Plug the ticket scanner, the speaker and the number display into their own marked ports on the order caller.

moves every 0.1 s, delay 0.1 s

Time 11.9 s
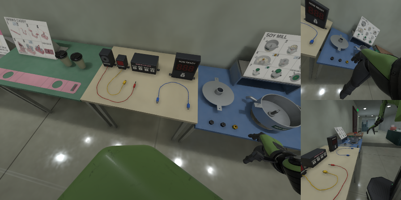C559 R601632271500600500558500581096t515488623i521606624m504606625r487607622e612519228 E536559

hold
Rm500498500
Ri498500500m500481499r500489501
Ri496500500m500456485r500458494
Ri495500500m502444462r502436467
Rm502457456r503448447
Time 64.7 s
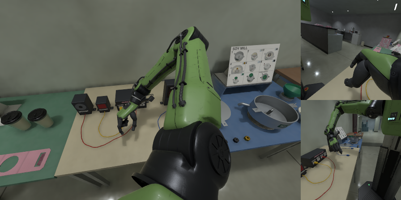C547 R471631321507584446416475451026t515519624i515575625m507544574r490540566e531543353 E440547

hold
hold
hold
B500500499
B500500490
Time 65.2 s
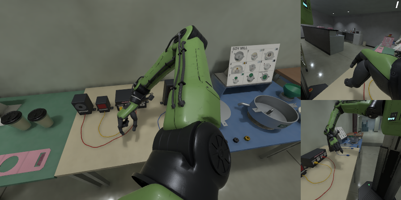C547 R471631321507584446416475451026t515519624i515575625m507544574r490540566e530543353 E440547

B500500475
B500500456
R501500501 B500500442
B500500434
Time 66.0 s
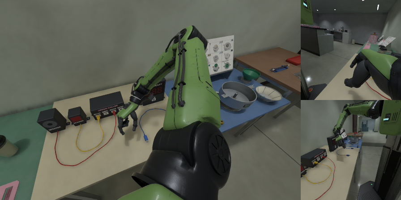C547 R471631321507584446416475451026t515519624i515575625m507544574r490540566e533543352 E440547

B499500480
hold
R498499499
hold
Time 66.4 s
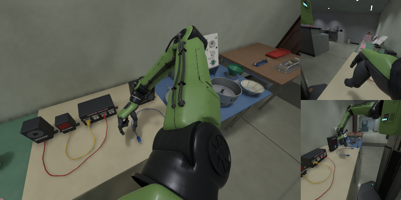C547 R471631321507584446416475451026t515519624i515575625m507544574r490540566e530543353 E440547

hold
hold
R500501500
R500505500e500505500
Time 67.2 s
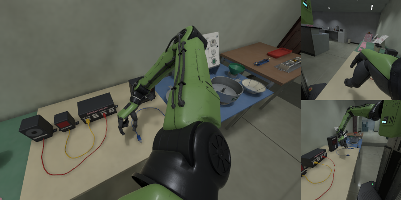C547 R471632321507584446416475451026t515519624i515575625m507544574r490540566e530544353 E440547

R499527500e500524500
R498525500e500523500
R498524500e500523500
R498524500e500523500
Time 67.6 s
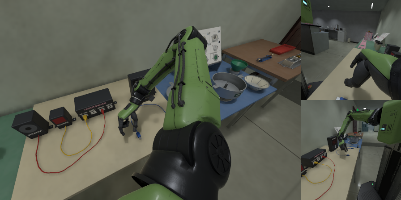C547 R471632321507584447416476451026t515519624i515575625m507544574r490540566e530543353 E440547

R499523500e500523500
R499518500e500521500
R499510500e500514500
R499503500
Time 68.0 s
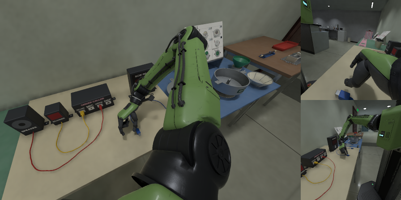C547 R471631321507584446416475451026t515519624i515575625m507544574r490540566e530543353 E440547

hold
hold
hold
R501501501500500499500
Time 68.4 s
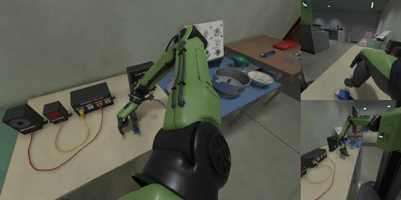C547 R471631321507584446416475451026t515519624i515575625m507544574r490540566e530543353 E440547

R502501510500500495500
R504500521499500490500
R506499532499500485500
R507497537500501482500
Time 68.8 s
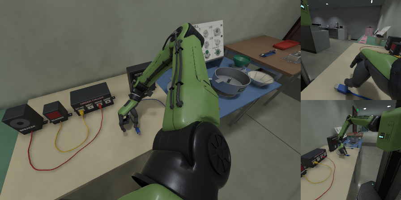C547 R474631331520581445413488451026t515519624i515575625m507544574r490540566e525540353 E440547

R505495532500501484500
R502495522500500489500
R500498511500500494500
R500499504
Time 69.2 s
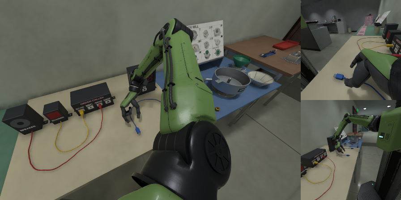C547 R475629339531578445412501452026t515519624i515575625m507544574r490540566e517538353 E440547

hold
hold
R504505492499500500500t500503500i500497500
R508510484497499499500t500504500i500496500
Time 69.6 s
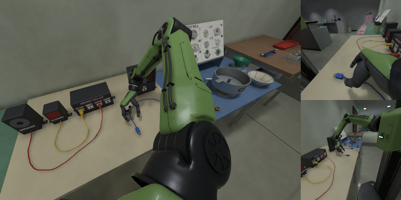C547 R476630337531577444412500452024t515520624i515574625m507544574r490540566e517538353 E440547

R510512480497499499500
R509512481498500499500t500504500i500496500
R507516485501500501500
R505518489503500502500t500500501i500500501
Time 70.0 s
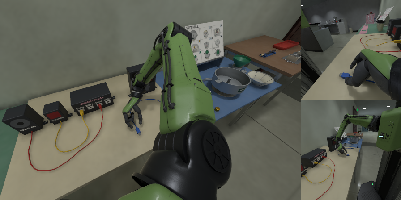C547 R479636330532576443413500451018t515524624i515570625m507544574r490540566e518541354 E440547

R503514494503500502500t500503500i500497500m500500499r500500499
R501509497503500501500t500501500i500499500m499500500r500501500
Rt500505499i500494499r500500499
R499501500t500501500i499500500m500500501r500500501
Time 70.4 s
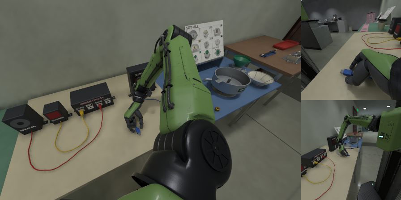C547 R480640329530578446413500451015t516525624i515568625m506544574r490541566e518542354 E440547

Rt499500500
Ri500502500
Rt499502500i500497500
Rt499504500i500496500
R500499500499500500500
Rt499504500i500496500
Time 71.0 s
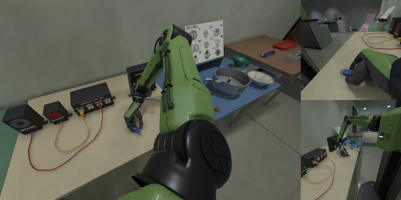C547 R480640329530578446413500451010t515529624i515564625m507544574r490540567e518542354 E440547

Rt500503500i500496500
Rt500503500i500496500
Rt500504500
Rt501504499i501496499m500500499r500500499
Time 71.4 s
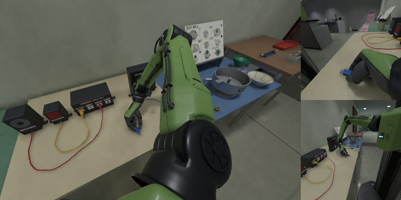C547 R480639329530578445413500451007t515531624i515562626m507544575r490540567e518542354 E440547

Rt501509497i502491497m500500497r500500497
Rt501513496i502486495
Rm500500497r500500497
Rt501513496m500500497r500500497
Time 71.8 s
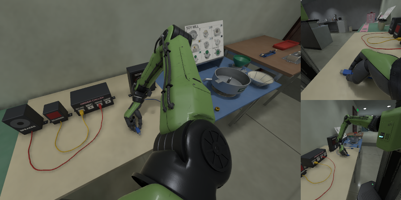C547 R480639329530578445413500451005t515532624i516560625m507544572r490540564e518542354 E440547

R499495500i502487496m500500497r500500497e500496500
R499487500m500500497r500500497e500488500
R500478500m500500497r500500497e500480500
R501473499e501476500
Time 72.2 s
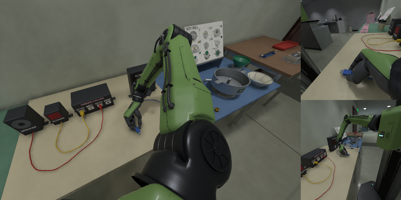C547 R480639329530578445413500451005t515532624i516560625m507544568r490540559e518543354 E440547

R501472499m500500497r500501497e501476500
R501474499e500476500
R501479500m500500497e500477500
R501487500m500500497r500501499e500484500
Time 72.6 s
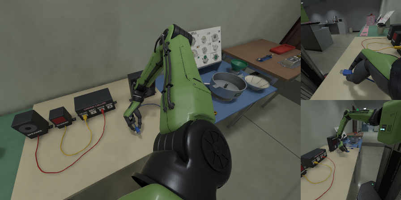C547 R480639329530578445413499451005t515532624i516560625m507544565r490541557e518542354 E440547

hold
hold
R499501500t502513496m500501499r500501499
hold
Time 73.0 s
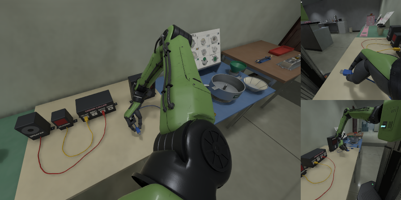C547 R480639329530578445413500451005t515532624i516560625m507544563r490542556e518542354 E440547

hold
R498492500498501500500
R496482500494502500500
R491486500496509500500
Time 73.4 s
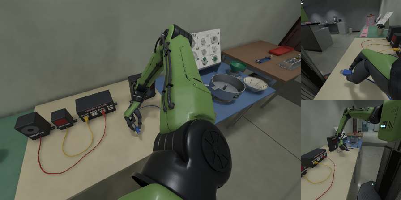C547 R479636329530576442412498453005t515532624i516560625m507545562r490543556e520542354 E440547

R484503499503519499500
R479517499509526499500
R477521501511529499500
R478520503511530499500
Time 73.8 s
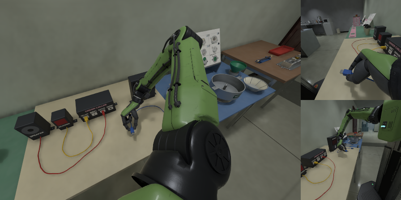C547 R471640329512581442402502483005t515532624i516560625m507545562r490543556e529544353 E440547

R481517505510530499500
R484514507509530499500
R487511508507531499500
R491508507505531499500
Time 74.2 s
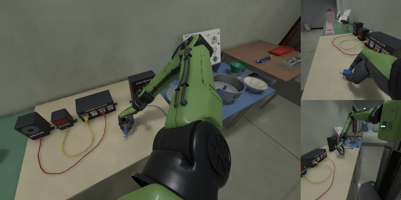C547 R462647332488588453405504532005t515532624i516560625m507545562r490543556e539550352 E440547

R495505507504531499500
R498503506502531500500
R502502506500531500500
R506501505499531500500
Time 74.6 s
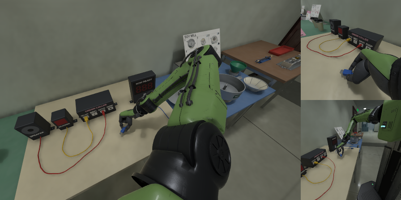C547 R461648335472588463424504565005t515532624i516560625m507545562r490543556e549558348 E440547

R509499504498531500500
R512498503497531501500
R514498505497531501500
R516498509498530502500
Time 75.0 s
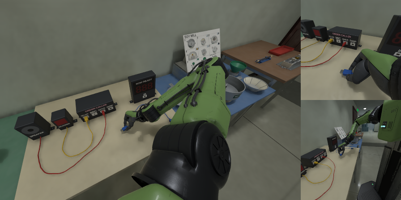C547 R465648337457587475460506591005t515532624i516560625m507545562r490543556e557567344 E440547

R517497515499530502500
R518497521500531503500
R518496527502531503500
R519496531504531503500
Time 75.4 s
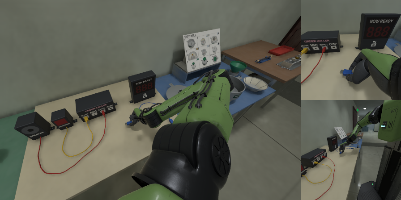C547 R472646346447585496502506600005t515532624i516560625m507545562r490543556e563576338 E440547

R521497535505530503500
R522498537505530502500
R523498538505530502500
R524499537505531503500
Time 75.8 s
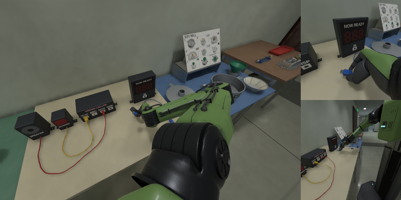C547 R481646362448582525544501590005t515532624i516560625m507545562r490543556e565587332 E440547

R525499536505531503500
R526500531504531502500
R527502526503531502500
R523503519502527502500
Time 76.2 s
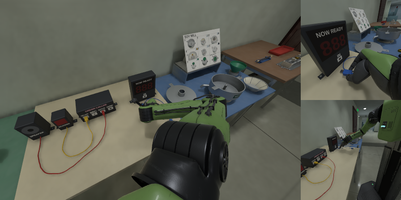C547 R493647377464578551582499558005t515532624i516560625m507545562r490543556e562599327 E440547

R517503512501520501500
R510502506500512500500
hold
hold
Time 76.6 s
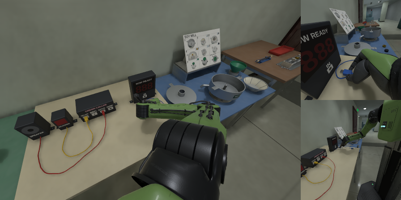C547 R497647379472578556589499545005t515532624i516560625m507545562r490543556e559604326 E440547

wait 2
R500499500500500500500
R501499500
hold
R501500500500500500500
